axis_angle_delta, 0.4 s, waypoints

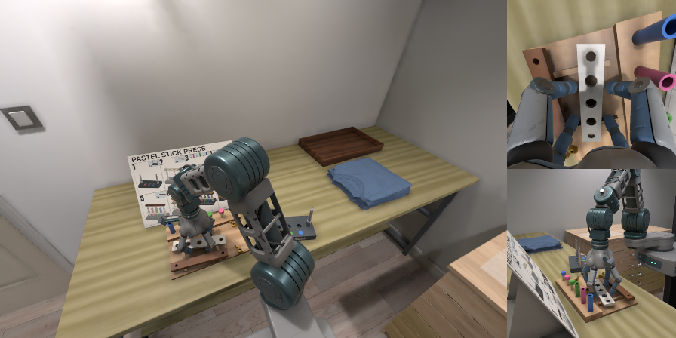R 514 190 37, 0 -1 -100, 59 -80 0, 73, tips 0 -46 157, 46 0 157, 0 46 158, -46 0 158. Base. Camera 22 137 725, 75 -24 -61, -31 -95 0

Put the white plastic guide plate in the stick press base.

position: 0.0 0.0 -0.6; rotation: 0.61 -0.79 0.03 0.1; gripper: 6.7; thumb: 0.0 0.6 0.0; index: -0.5 0.0 0.1; middle: 0.0 -0.6 0.0; ring: 0.6 0.0 0.0
base: 0.0 0.0 0.0
